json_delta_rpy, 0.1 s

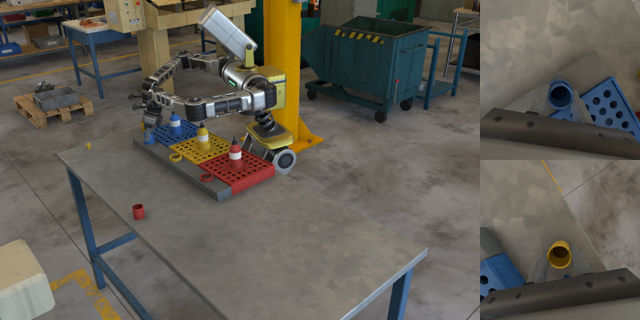R 481 -314 32, 25 -1 -97, -4 -100 0, 39. L 504 -74 70, 27 -13 -95, -45 -89 -1, 39. Base. Camera 757 1774 904, -31 -82 -47, -93 37 -4

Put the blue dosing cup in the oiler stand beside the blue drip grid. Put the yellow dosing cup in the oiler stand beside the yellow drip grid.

{"right": {"grip": 0.30}, "left": {"position": {"x": 0.0, "y": -0.1, "z": 0.4}, "rotation": {"roll": -0.1, "pitch": -0.2, "yaw": 0.0}, "grip": 0.45}}
